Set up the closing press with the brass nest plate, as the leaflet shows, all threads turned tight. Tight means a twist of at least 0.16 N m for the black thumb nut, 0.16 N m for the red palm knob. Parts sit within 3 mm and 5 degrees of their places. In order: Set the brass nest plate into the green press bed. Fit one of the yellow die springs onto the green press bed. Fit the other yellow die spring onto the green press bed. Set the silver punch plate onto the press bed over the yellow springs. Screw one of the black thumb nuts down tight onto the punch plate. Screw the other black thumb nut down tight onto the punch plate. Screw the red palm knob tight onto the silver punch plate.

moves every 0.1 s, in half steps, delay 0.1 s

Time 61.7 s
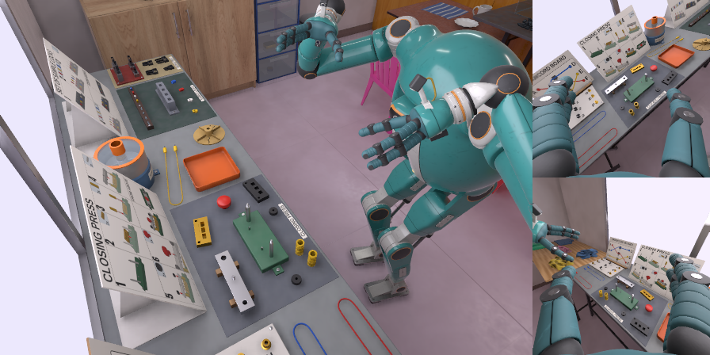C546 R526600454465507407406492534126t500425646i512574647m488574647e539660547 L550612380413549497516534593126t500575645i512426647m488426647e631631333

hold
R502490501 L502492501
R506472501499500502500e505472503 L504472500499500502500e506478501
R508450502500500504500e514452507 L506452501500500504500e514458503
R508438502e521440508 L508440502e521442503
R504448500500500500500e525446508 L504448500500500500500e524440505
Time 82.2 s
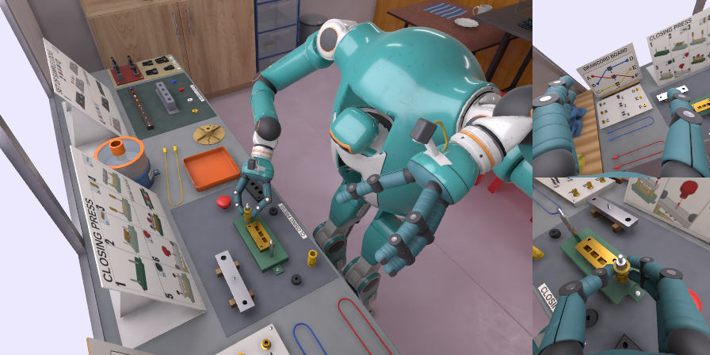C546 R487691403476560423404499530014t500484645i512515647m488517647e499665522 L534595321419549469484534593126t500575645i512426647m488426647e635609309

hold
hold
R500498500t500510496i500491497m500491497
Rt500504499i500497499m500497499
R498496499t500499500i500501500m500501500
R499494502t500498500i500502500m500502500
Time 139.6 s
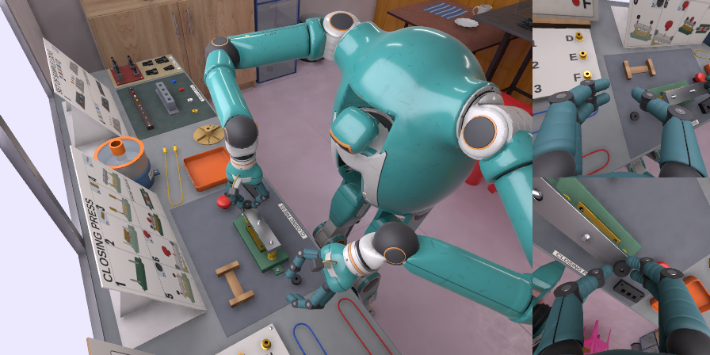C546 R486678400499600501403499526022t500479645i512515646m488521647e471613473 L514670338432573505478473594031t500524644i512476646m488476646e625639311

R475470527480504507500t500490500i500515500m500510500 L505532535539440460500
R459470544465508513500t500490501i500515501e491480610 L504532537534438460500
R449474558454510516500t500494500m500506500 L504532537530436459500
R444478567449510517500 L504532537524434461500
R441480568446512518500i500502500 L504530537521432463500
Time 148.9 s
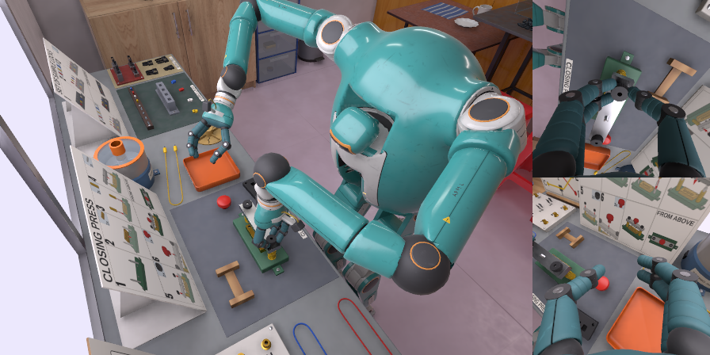C546 R455664432464558427410501544045t500469645i512530646m488530647e491607544 L502679372499600502425501433016t500517645i512485646m488483646e561628324

L499500502501608503500
L501500503499610502500
L501500503499610502500
L503500504501608503500
L503500502501608503500
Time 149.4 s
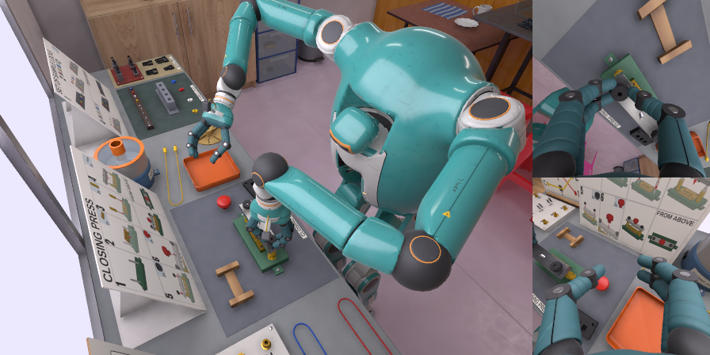C546 R455664432464558427410501544045t500469645i512530646m488530647e491607544 L502679373499600502404499527016t500517645i512485646m488483646e560624324

L503500502501610503500
L503500502501610503500
L504500500501608503500
L504500500499608502500
L505500498499608502500
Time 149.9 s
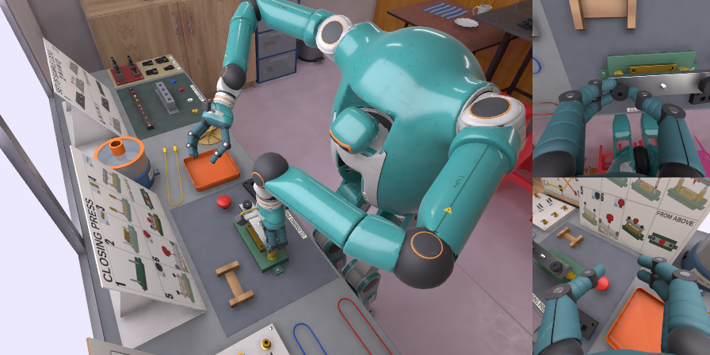C546 R455664432464558427410501544045t500469645i512530646m488530647e491607544 L502680373499600503471497596016t500517645i512485646m488483646e560622323

L505500498501608503500
L505502496501608503500
L505502496499610502500
L505500496499610502500
L503500495499608502500
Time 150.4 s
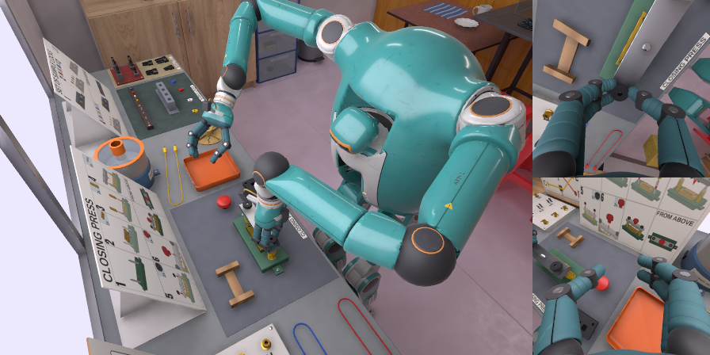C546 R455664432464558427410501544045t500469645i512530646m488530647e491607544 L503680374499600502566499575016t500517645i512485646m488483646e560619323

L503500495499608502500
L501500494499608502500
L501500494501608503500
L501500494501604503500
L498500495499586502500
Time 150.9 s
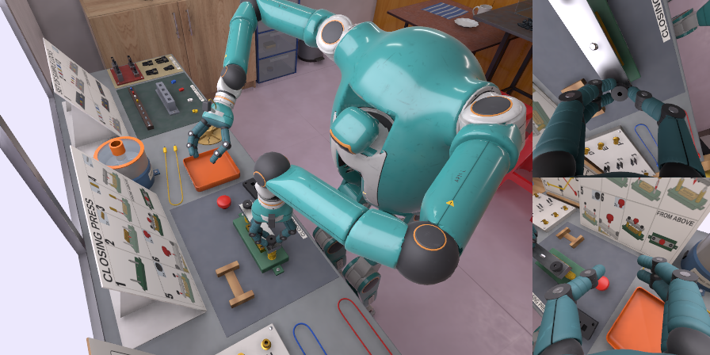C546 R455664432464558427410501544045t500469645i512530646m488530647e491607544 L503680373499600503599501485016t500517645i512485646m488483646e560617323

L498500495499564502500
L498500495499536502500
hold
hold
L499500497498490499500t500490496i500507498m500508498
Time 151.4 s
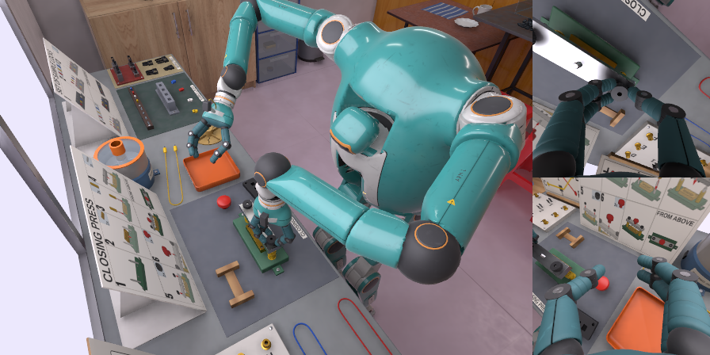C546 R455664432464558427410501544045t500469645i512530646m488530647e491607544 L503680373499600502585502448016t500517645i512485646m488483646e560617322

L498498499497482498500t500496499i500502499m500503499
L498498499495480497500t500501500i500499500m500499500
L498498499497478498500t500502500i500498500m500498500
L499498497498468499500t500503500i500497500m500497500
L499498497497452501500t500503500i500496500m500497500
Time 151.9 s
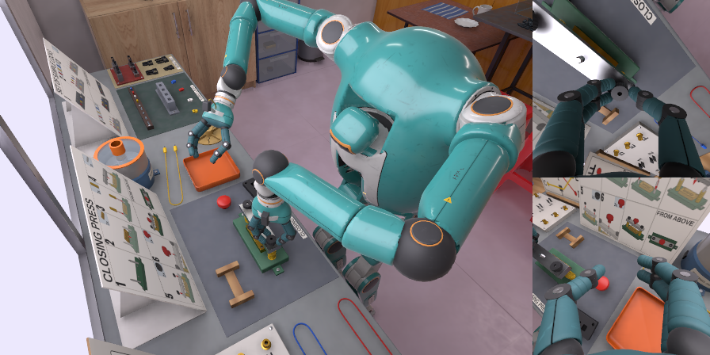C546 R455664432464558427410501544045t500469645i512530646m488530647e491607544 L503679373501600500593499462020t500519645i512483647m488481647e559616323

L500500500497424501500
L499500502500402500500i500498500m500499500
L499500502500392500500i500497500
L500500500500390500500t500501500i500498500
L500500500500388500500
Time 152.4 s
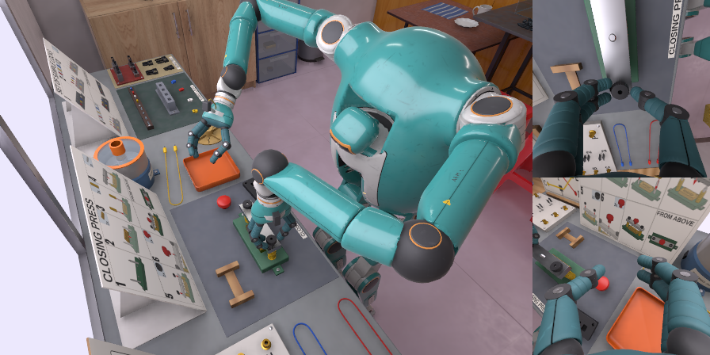C546 R455664432464558427410501544045t500469645i512530646m488530647e491607544 L503679373501600500592499540026t500522645i512479647m488478647e559618324

L500500500500388500500t500501500
L499500502497390501500t500501500
L499500502497390501500
L499500502500390500500
L500500500500390500500
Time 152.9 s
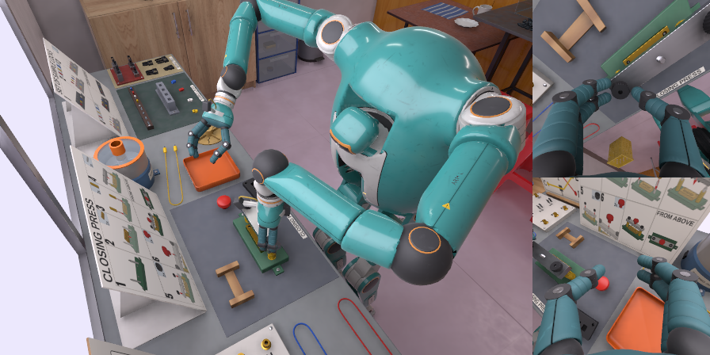C546 R455664432464558427410501544045t500469645i512530646m488530647e491607544 L503679373500600500513500599028t500523645i512478647m488478647e559620324

L498502499500390500500
L498500499500390500500
L498500499498388499500
L500500500498388499500
L500500500498390499500
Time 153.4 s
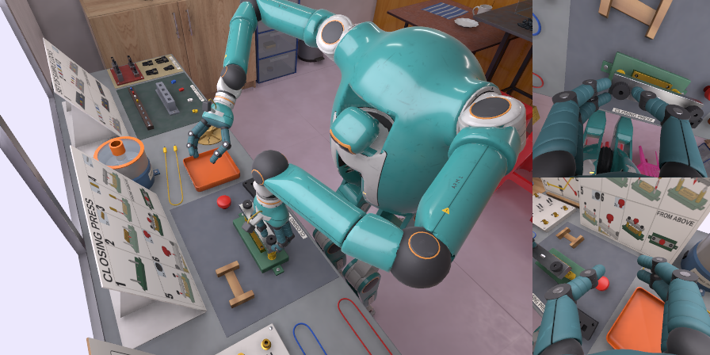C546 R455664432464558427410501544045t500469645i512530646m488530647e491607544 L502679373500600501422500563028t500523645i512478647m488478647e559623324

L500500500499390502500
L499500497499390502500
L501500498500390500500
L501500498498390499500
L500500500498390499500
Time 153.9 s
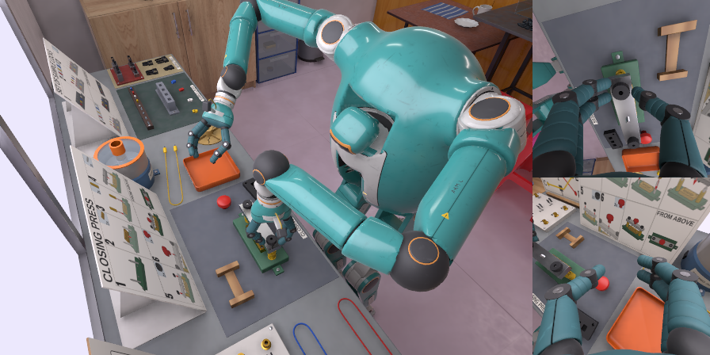C546 R455664432464558427410501544045t500469645i512530646m488530647e491607544 L503679373499600500406499466028t500523645i512478647m488478647e560626324

L500500500500390500500
L500500500500388500500
L503502499500388500500
L501500498498390499500
L500500500498390499500
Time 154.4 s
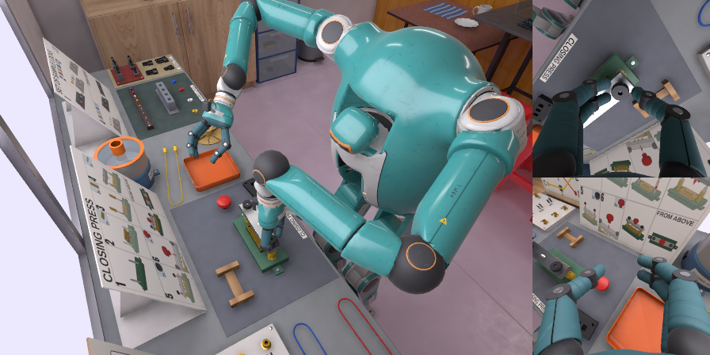C546 R455664432464558427410501544045t500469645i512530646m488530647e491607544 L503679372500600500480500402028t500523645i512478647m488478647e560630325

L500500500500394500500t500496500i500504500m500505500
L502500501499414502500t500495500i500505500
L502500501500438500500i500505500m500505500
L502500501500468500500t500495500i500505500m500506500
Lt500501500i500505500m500501500
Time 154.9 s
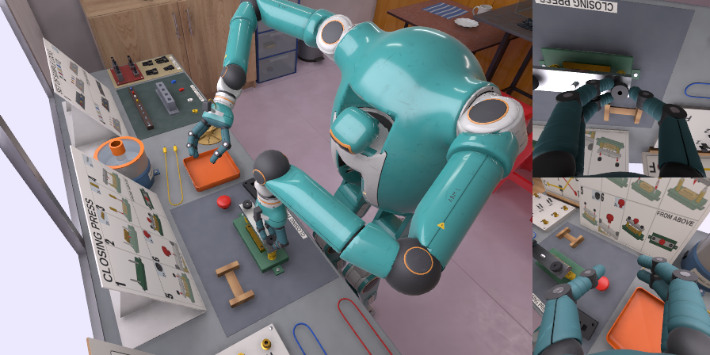C546 R455664432464558427410501544045t500469645i512530646m488530647e491607544 L503679373500600500554500416020t500519646i512482647m488481647e560634327

L500500500500498500500t500497499i500502499m500503499
Lt500492497i500505498m500507497
Lt500487495i500508497m500511496
L501500498500504500500t500490496i500506498m500509497
L498500499500524500500t500490496i500507497
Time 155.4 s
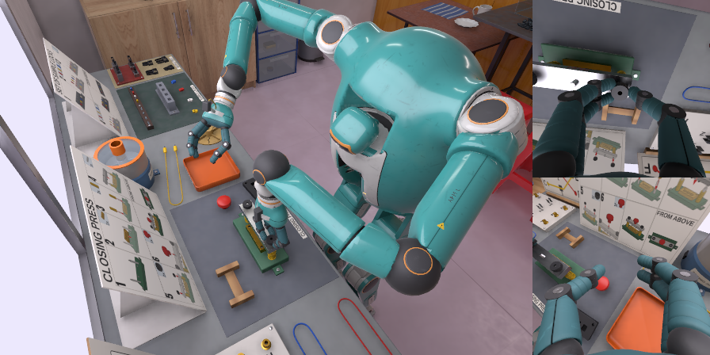C546 R455664432464558427410501544045t500469645i512530646m488530647e491607544 L503679373500600500555500417017t500518645i512484647m488483647e560634327

L498500499500548500500
L498500499500574500500
L498500499500594500500m500509497
L498500499500602500500
L498500499500604500500t500490497i500508498
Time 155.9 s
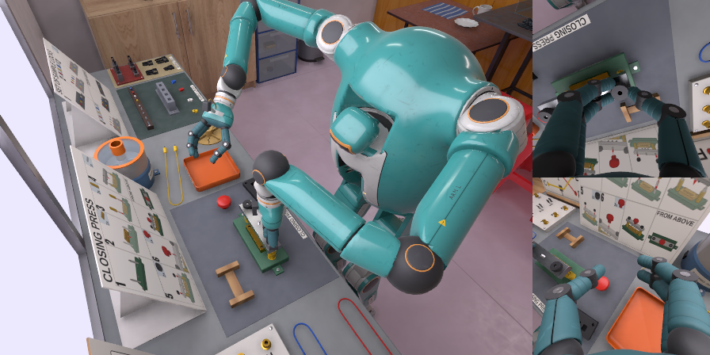C546 R455664432464558427410501544045t500469645i512530646m488530647e491607544 L503679372500600500498500400017t500517645i512484646m488483647e560631326

L500500500500606500500t500489496
L500500500500606500500m500510497
L500500500500604500500i500509497
L500500500501604498500t500488496
L500500500501606498500
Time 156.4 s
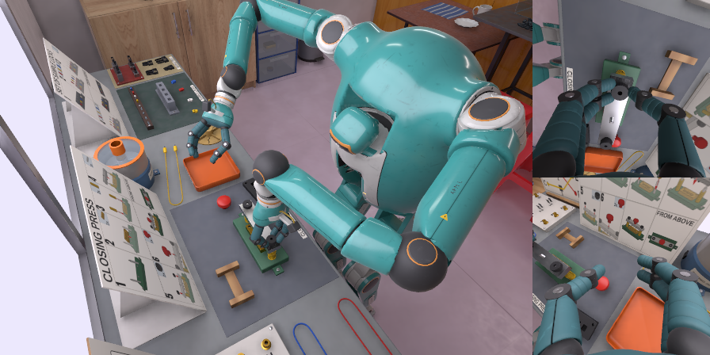C546 R455664432464558427410501544045t500469645i512530646m488530647e491607544 L502679373499600500416499445017t500518645i512484646m488483647e560627325

L500500500500606500500t500487495m500511496
L502500501500604500500t500486494i500510496
L502500501500604500500
L502502501500606500500
L502500501500606500500
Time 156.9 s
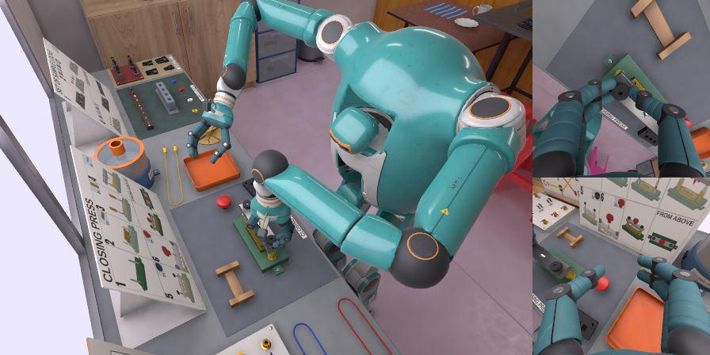C546 R455664432464558427410501544045t500469645i512530646m488530647e491607544 L502679373499600500408500538016t500518645i512485646m488484647e559623324

L503500499501604498500
L503500499501604498500
L503500499500604500500
L503500499500606500500
L503500499501606498500
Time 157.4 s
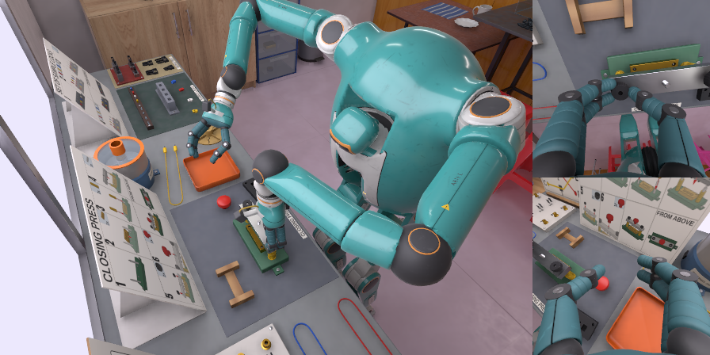C546 R455664432464558427410501544045t500469645i512530646m488530647e491607544 L502679373499600500479500598016t500518645i512485646m488484647e559621324

L503500499501604498500
L502500497500604500500
L502500497500606500500
L502500497501606498500
L502500497501604498500
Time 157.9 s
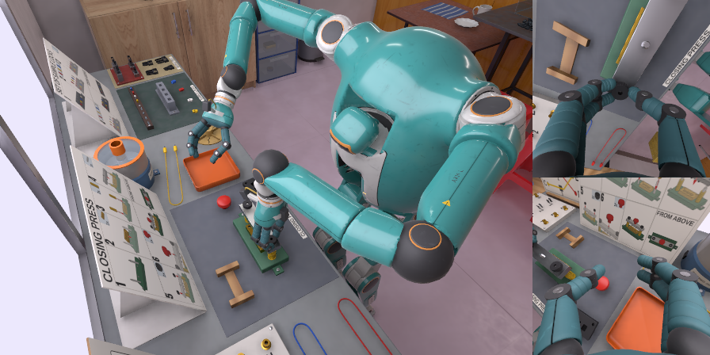C546 R455664432464558427410501544045t500469645i512530646m488530647e491607544 L503680373500600500569500572016t500518645i512485646m488484647e559618324

L502500497500604500500
L502500497500604500500
L500500496500604500500
L500500496501602498500t500490496i500507497m500508497
L500500496501586498500t500496499i500503499m500503499
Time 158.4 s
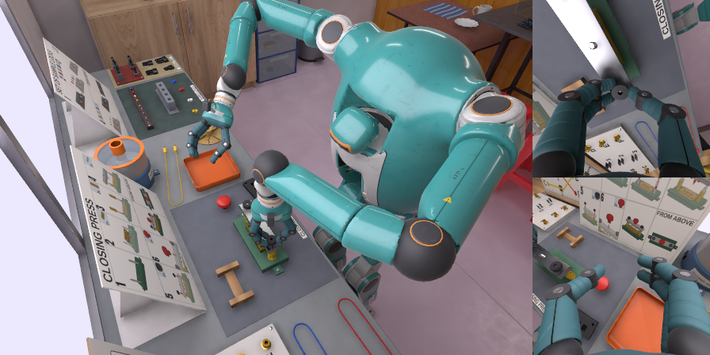C546 R455664432464558427410501544045t500469645i512530646m488530647e491607544 L503680373500600500599500484016t500517645i512484646m488484647e559616323

L499500497500560500500t500501500i500499500m500499500
L501500498500514500500t500502500i500498500m500498500
L501500498500468500500t500503500i500497500m500497500
L500502500500428500500t500504500i500497500m500497500
L500500500500406500500t500503500
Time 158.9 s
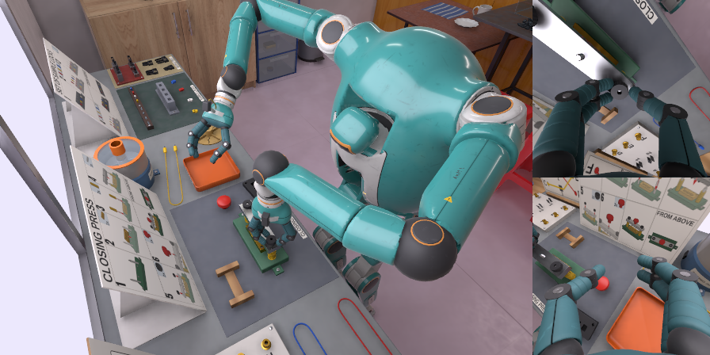C546 R455664432464558427410501544045t500469645i512530646m488530647e491607544 L503680373500600500595500468022t500520645i512481646m488481647e559616323

L499500502500396500500i500498500
L499500502499394502500m500498500
L499500502497394501500
L499500502498394499500t500501500i500499500
L499500502500394500500
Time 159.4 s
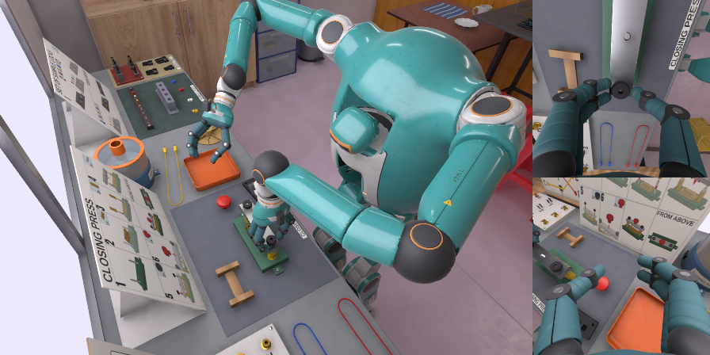C546 R455664432464558427410501544045t500469645i512530646m488530647e491607544 L503680373500600500580500560027t500522645i512478647m488478647e559618323

L500500500500394500500
L500500500499394502500
L499500502499394502500
L499500502500394500500
L498500499500394500500
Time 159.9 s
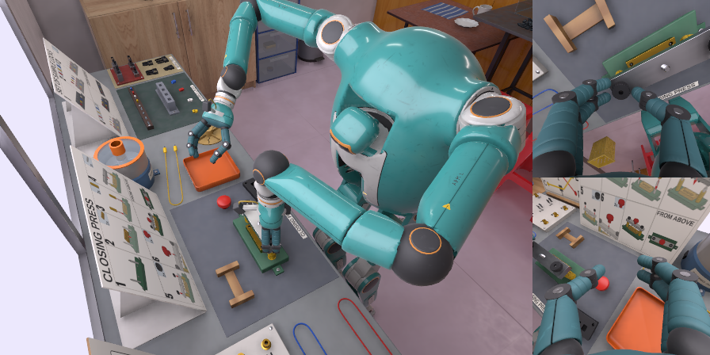C546 R455664432464558427410501544045t500469645i512530646m488530647e491607544 L503680373500600500495500600029t500523645i512478647m488478647e559620324

L499500497498394499500
L498500499498394499500
L497500501499394502500
L500500500499394502500
L501500498500394500500
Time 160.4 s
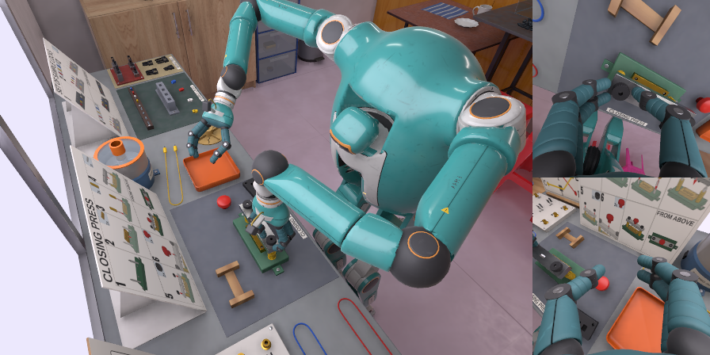C546 R455664432464558427410501544045t500469645i512530646m488530647e491607544 L502680373499600500414500551029t500523645i512478647m488478647e559623324

L500500500500394500500
L500500500500394500500
L501500498498394499500
L501500498498394499500
L500500500499394502500
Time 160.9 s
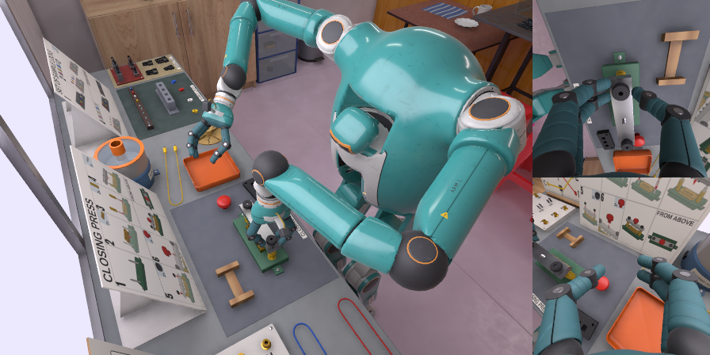C546 R455664432464558427410501544045t500469645i512530646m488530647e491607544 L502680373500600500410500457029t500523645i512478647m488478647e560626325

L500500500499394502500
L500500500500394500500
L501502498500394500500
L501500498500394500500
L502500501500394500500
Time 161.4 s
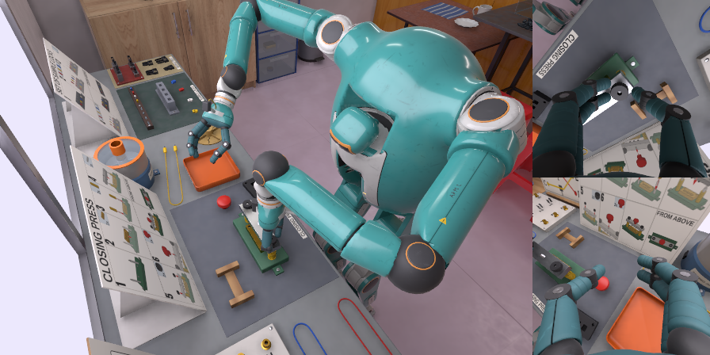C546 R455664432464558427410501544045t500469645i512530646m488530647e491607544 L503680372500600500486499401029t500523645i512478647m488478647e560630325

L502500501498398499500t500496500i500504500m500505500
L500500500498416499500i500505500m500506500
L500500500500440500500t500496500i500505500
L500500500500468500500t500496500i500505500m500506500
Lt500496500i500502500m500501499
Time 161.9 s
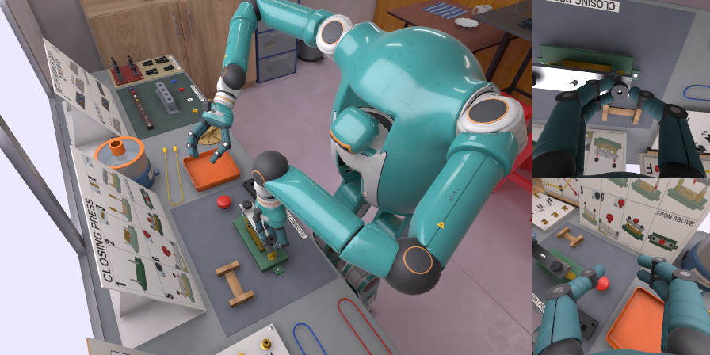C546 R455664432464558427410501544045t500469645i512530646m488530647e491607544 L503680373500600500557500417021t500519645i512482647m488482647e560633327

Lt500499500m500503499
Lt500495498i500504498m500506498
L500500500500504500500t500490496i500509497m500511497
L500500500500522500500t500487495i500511496m500513496
L500500500500548500500t500487495
L500500500500574500500t500486495i500511496
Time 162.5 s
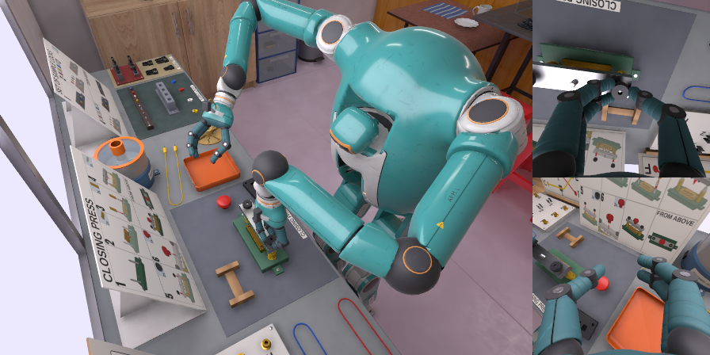C546 R455664432464558427410501544045t500469645i512530646m488530647e491607544 L503680373500600499552499415017t500518645i512484646m488484647e560633327

L500500500503594499500
L500500500503604499500
L499500502501606498500
L499500502500606500500
L500500500502606501500
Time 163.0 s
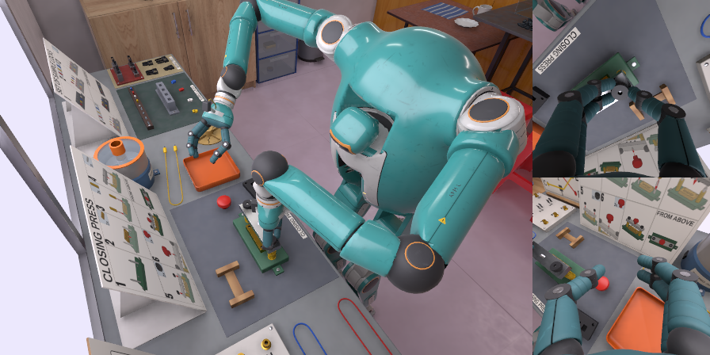C546 R455664432464558427410501544045t500469645i512530646m488530647e491607544 L502680373501600500472500404016t500517645i512484646m488484647e560629326

L500500500503604499500
L500500500501604498500
L500500500501606498500
L502500501500606500500
L502500501500606500500
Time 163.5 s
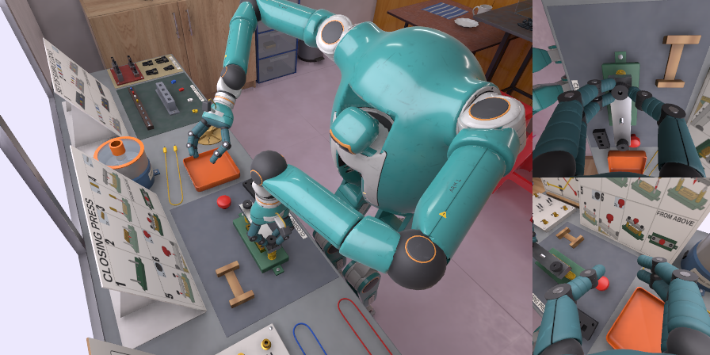C546 R455664432464558427410501544045t500469645i512530646m488530647e491607544 L502680373501600500405501470016t500517645i512484646m488484647e559625325

L502500501501606498500
L502500501501604498500
L502500501503604499500
L502500501503606499500
L502500501501606498500
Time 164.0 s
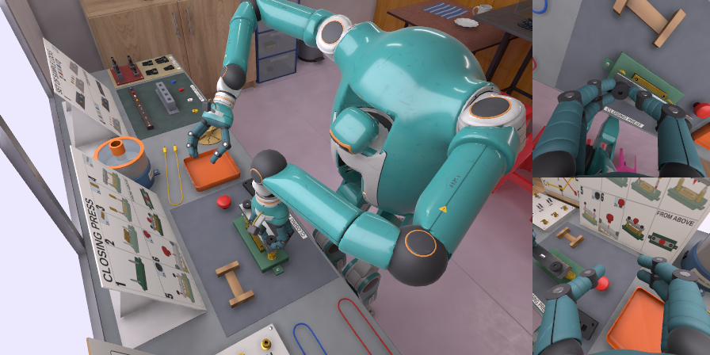C546 R455664432464558427410501544045t500469645i512530646m488530647e491607544 L502680373501600499421501562016t500517645i512484646m488484647e558622325

L502500501500606500500
L503500499500606500500
L501500498503604499500
L501500498501604498500
L501500498501606498500
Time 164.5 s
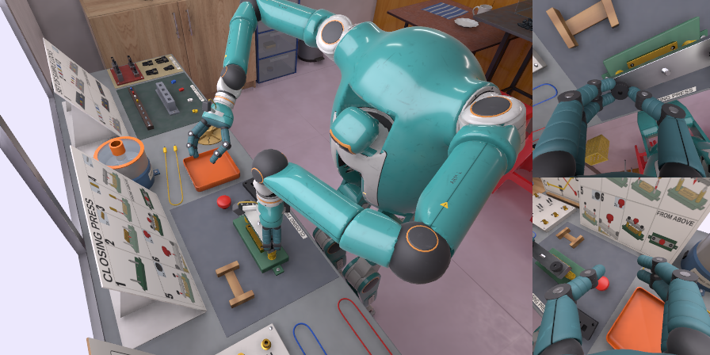C546 R455664432464558427410501544045t500469645i512530646m488530647e491607544 L503680373501600499507501600016t500517645i512484646m488484647e558620324

L501500498501606498500
L501500498503606499500
L501500498502606501500
L501500498500604500500
L500500500501604498500
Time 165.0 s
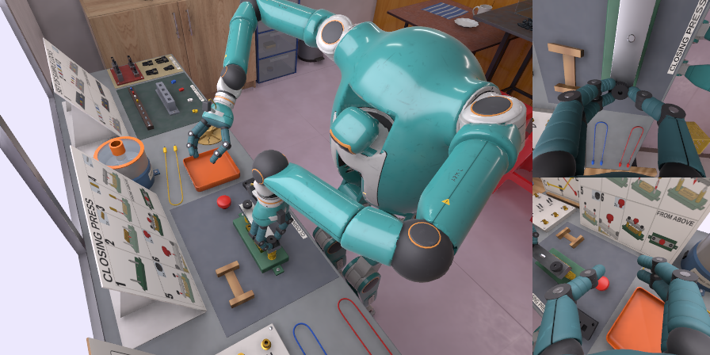C546 R455664432464558427410501544045t500469645i512530646m488530647e491607544 L503680373500600499587500550016t500517645i512484646m488484647e558617324

L500500500501606498500
L501500498503602499500t500490496i500508498m500508497
L501500498503586499500t500496499i500503499m500503499
L500500500500560500500t500501500i500499500m500499500
L500500500500514500500t500502500i500498500m500498500
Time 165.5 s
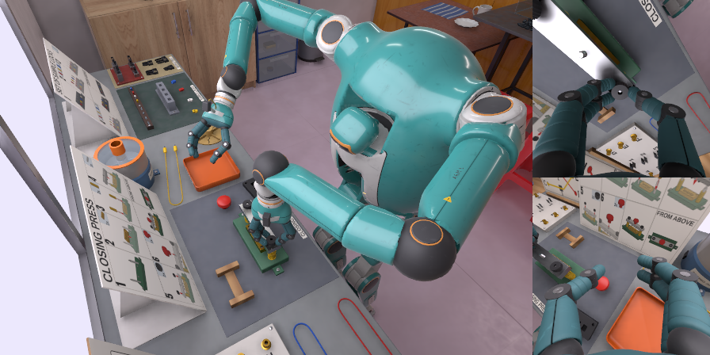C546 R455664432464558427410501544045t500469645i512530646m488530647e491607544 L503680373500600500593500462017t500518645i512484647m488484647e559616323

L500500500500468500500t500503500i500497500m500497500
L500502500500430500500t500504500i500496500m500496500
L501502503497406501500
L501500503497396501500m500496500
L499498502499394502500m500498500
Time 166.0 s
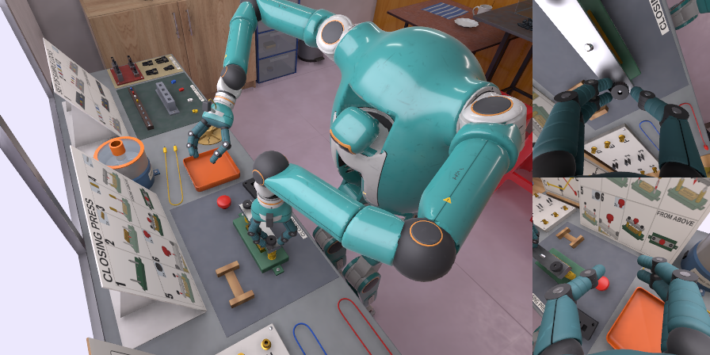C546 R455664432464558427410501544045t500469645i512530646m488530647e491607544 L503680373500600499600500496026t500522646i512479647m488479647e558617324

L500500500499394502500i500499500
L500500500500394500500
L499500502500394500500
L499500502497394501500
L497500501497394501500
